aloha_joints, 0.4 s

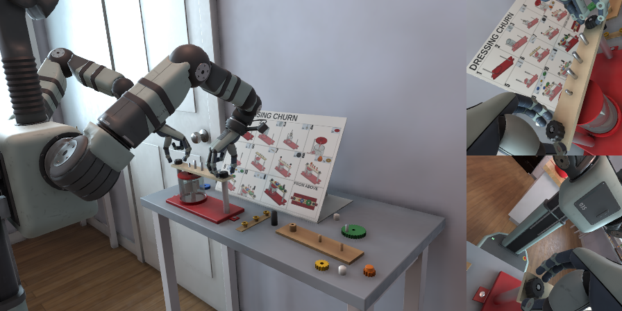R joints 131 9 15 76 -17 -89 -134, 474 -152 141, 0 0 -100, -93 36 0, 35, tips 13 15 105, 20 63 106, 5 63 105, -8 34 55. L joints 140 27 50 120 39 1 -26, 474 72 142, -2 0 -100, -89 46 2, 34, tips 13 -16 105, 20 -62 105, 5 -63 105, -8 -34 55. Torso joints 680. Base. Camera -184 -902 469, 66 70 -27, 72 -69 -7
[2.444, 0.473, 0.876, 2.100, 0.681, 0.012, -0.449, 0.42, 0.013, -0.016, 0.105, 0.020, -0.062, 0.105, 0.005, -0.063, 0.105, -0.008, -0.034, 0.055, 2.286, 0.159, 0.264, 1.327, -0.292, -1.562, -2.337, 0.43, 0.013, 0.015, 0.105, 0.020, 0.063, 0.106, 0.005, 0.063, 0.105, -0.008, 0.034, 0.055, 0.680, 0.000, 0.000, 0.000]

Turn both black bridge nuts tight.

[2.458, 0.088, 0.949, 2.014, 1.118, -0.066, 0.550, 0.42, 0.013, -0.017, 0.104, 0.020, -0.062, 0.105, 0.005, -0.063, 0.105, -0.008, -0.034, 0.055, 2.268, -0.065, 0.078, 1.255, -0.561, -1.668, -2.615, 0.43, 0.013, 0.016, 0.105, 0.020, 0.063, 0.106, 0.005, 0.063, 0.105, -0.009, 0.034, 0.055, 0.681, 0.000, 0.000, 0.000]
